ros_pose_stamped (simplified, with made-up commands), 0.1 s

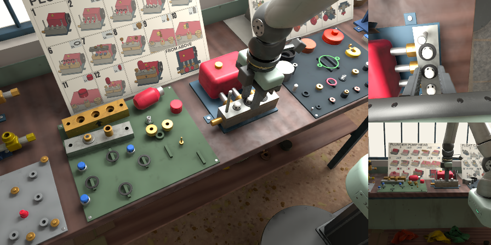R 211 -355 59, 0 0 -100, 0 100 0, 30. Camera 587 5 621, -28 -53 -80, -89 45 1
pose: {position: {x: 0.2109, y: -0.3549, z: 0.0589}, orientation: {x: -0.001, y: -1.000, z: 0.000, w: 0.001}}
gripper: {position: 0.0301}

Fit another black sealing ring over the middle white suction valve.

pose: {position: {x: 0.2108, y: -0.3548, z: 0.0580}, orientation: {x: -0.001, y: -1.000, z: 0.000, w: 0.002}}
gripper: {position: 0.0451}
